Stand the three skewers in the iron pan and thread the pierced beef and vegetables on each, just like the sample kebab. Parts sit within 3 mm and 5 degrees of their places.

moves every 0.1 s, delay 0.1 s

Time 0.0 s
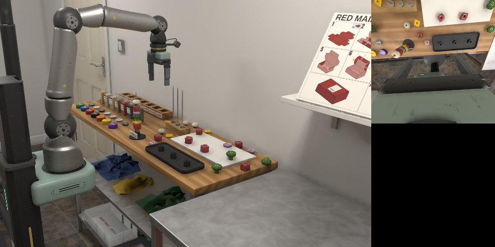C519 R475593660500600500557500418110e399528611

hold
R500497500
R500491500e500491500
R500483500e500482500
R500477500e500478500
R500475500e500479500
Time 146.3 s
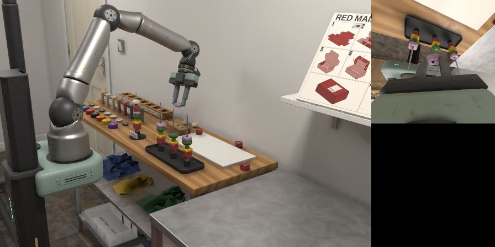C519 R495611640478591464584500446030e429526632

R491486472500524501500
R491493475500520500500
R492499482500515500500
R495501488500509500500
R498502494499505500500
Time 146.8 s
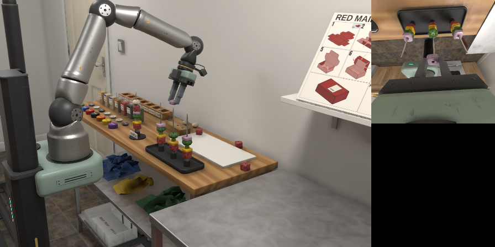C519 R490606627465591475559500419030e428521623

hold
R500500500500500500500
hold
hold
R500505500
R500509500500499500500
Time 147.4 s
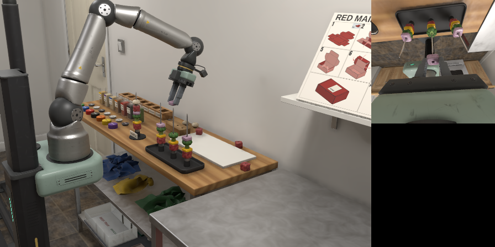C519 R490607626465591476556500417030e428521622

R500511500
R500511500
R500515500
R500520500
R500527500
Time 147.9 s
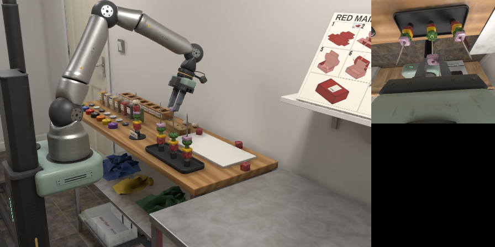C519 R489614626465590476557500418030e429522624

R500532500500499500500e508510513
R500532500e508511514
R500530501
R500525500
R500519500
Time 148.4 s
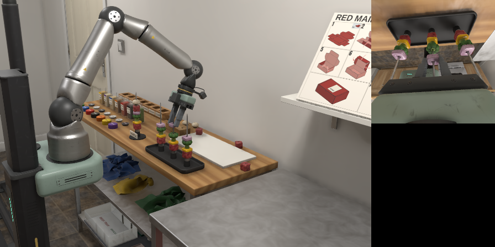C519 R489630627465590475558500418030e434528630

R500512500
R500507500
R500503500
hold
hold
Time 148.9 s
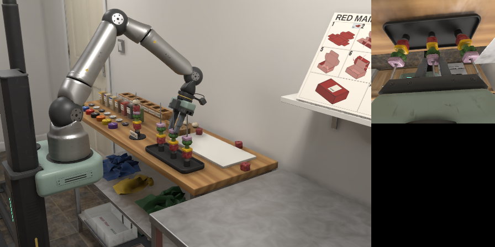C519 R489635626465590475558500418030e437530632

R500500500500500500519
hold
hold
hold
R503497502
R509494505501501499500
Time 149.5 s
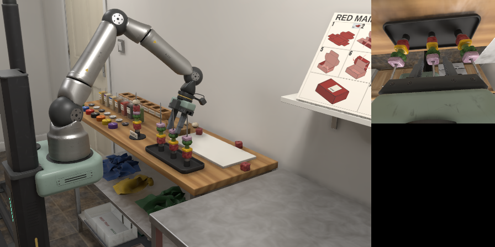C519 R489635626465590475558500418049e437530632

R520494505501502499500
R534496501501502498500
R545502493502502498500
R551509484502501497500
R554515478502500496500
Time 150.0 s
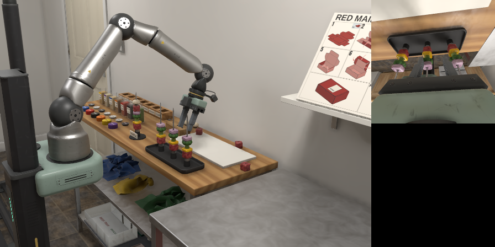C519 R504633627467592478555500417049e445535632

R553519476503499496500e537528493
R552520475503498496500e536529490
R553520475503498495500e536530485
R553519475504498494500e535531481
R553519475504498494500
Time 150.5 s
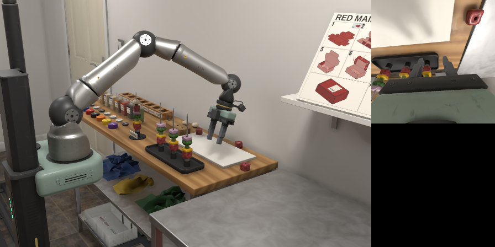C519 R533643614474595482557500418049e465551627

R549517477503498495500
R542515481503498496500
R531511486502499496500
R519507491502499497500
R510504496
